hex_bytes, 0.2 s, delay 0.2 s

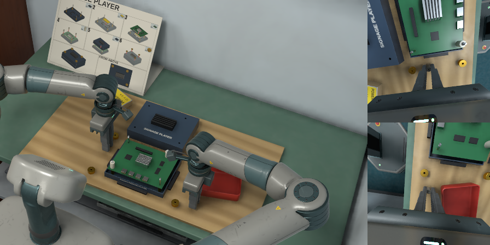R 125 1381 986, 0 100 0, 39 0 92, 14. L -164 1382 1205, 0 100 0, -38 0 -92, 14. Base. Camera 2214, 5 72 69, 100 -7 0

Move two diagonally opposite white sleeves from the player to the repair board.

7FE8017F0800800800C648018027F3800800800C64800800800
